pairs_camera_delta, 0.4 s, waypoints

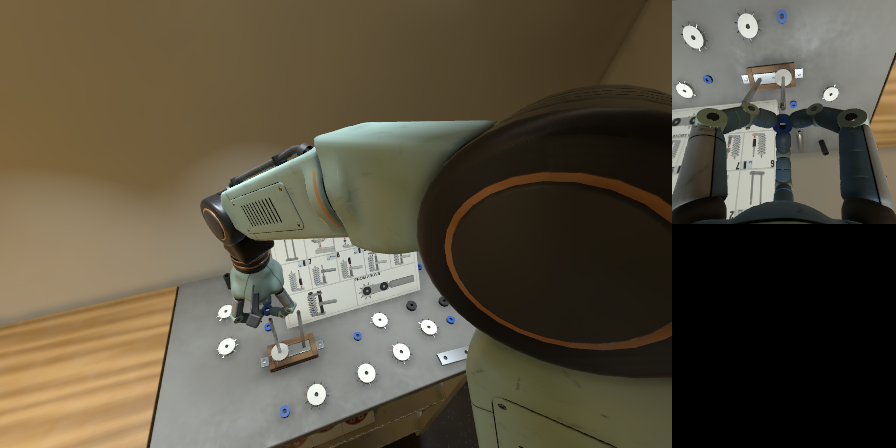R -141 179 524, 0 78 63, -95 -20 24, 16, tips 0 -17 131, 13 7 132, -14 7 131. Base. Camera 1534, 0 -78 -63

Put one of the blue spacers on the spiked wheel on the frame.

position x=+0 y=+36 z=+30 grip=-15 thumb thumb_x=+0 thumb_y=+10 thumb_z=-6 index index_x=-14 index_y=-9 index_z=-11 middle middle_x=+13 middle_y=-8 middle_z=-10 | base forward=+0 left=+0 turn_left=+0.0
